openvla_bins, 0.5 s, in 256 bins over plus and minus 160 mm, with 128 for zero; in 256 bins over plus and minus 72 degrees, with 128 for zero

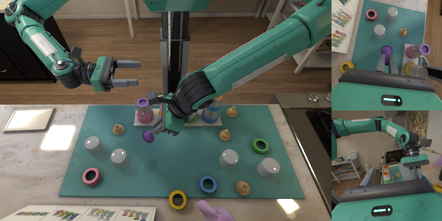R -92 -114 561, 100 -1 -3, -1 80 -60, 70. L -29 58 588, -51 51 69, 2 -80 60, 11. Base. Camera 668, -2 -60 -80

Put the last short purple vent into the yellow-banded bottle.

170 128 129 128 128 128 162 152 81 121 129 99 150 15 128 128 128
